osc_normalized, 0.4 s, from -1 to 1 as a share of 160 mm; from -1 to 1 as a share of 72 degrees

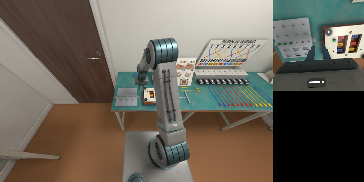R 555 98 928, 1 0 -100, -1 -100 0, 23. Base. Camera 0 149 1572, 63 -1 -78, -1 -100 0

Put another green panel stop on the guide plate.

[-0.035, 0.547, -0.124, 0.000, 0.000, 0.000, 0.52, 0.000, 0.000, 0.000]
